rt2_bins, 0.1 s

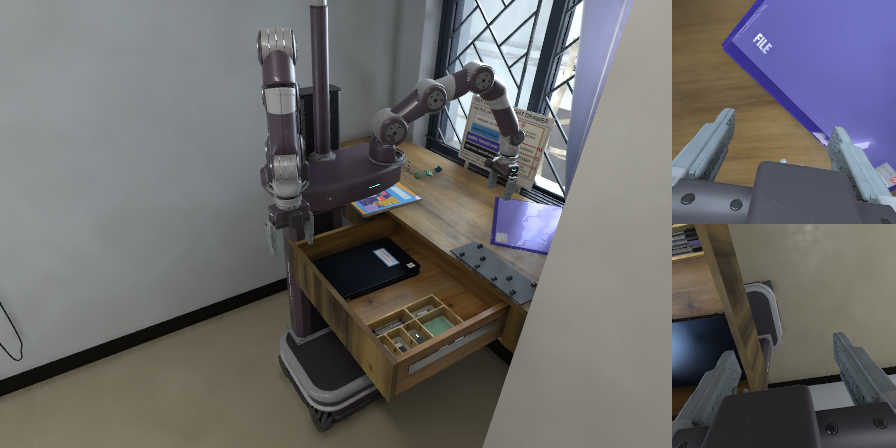R 255 -276 1065, 1 0 -100, 0 -100 0, 94. L 218 621 960, 0 -1 -100, 96 -29 0, 94. Base. Camera 1085 -637 1696, -72 44 -54, 52 85 -1

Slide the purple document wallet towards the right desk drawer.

0 128 128 128 128 128 128 0 139 145 128 128 128 126 1 128 128 128
